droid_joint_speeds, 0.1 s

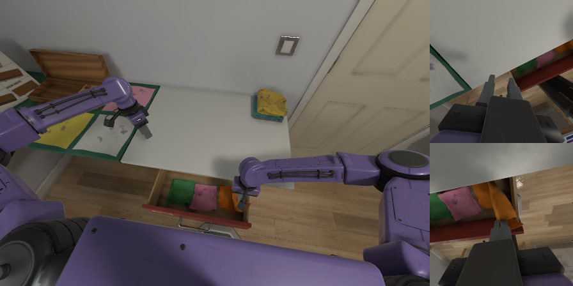R joints 80 35 65 121 -84 -79 113, 306 -72 840, -12 4 -99, -2 -100 -4, 3. L joints 103 71 66 100 -51 -95 17, 474 361 972, -9 -11 -99, -61 -78 14, 29. Torso joints 818. Base. Head 9 57. Camera 119 10 1520, 53 8 -84, 15 -99 0

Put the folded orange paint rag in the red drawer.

[-0.08, 0.05, -0.10, -0.05, -0.17, 0.04, 0.00, 0.95, 0.01, 0.00, 0.00, 0.01, 0.00, -0.01, 0.01, 0.69, -0.002, 0.000, 0.000, 0.00, 0.00, 0.00]
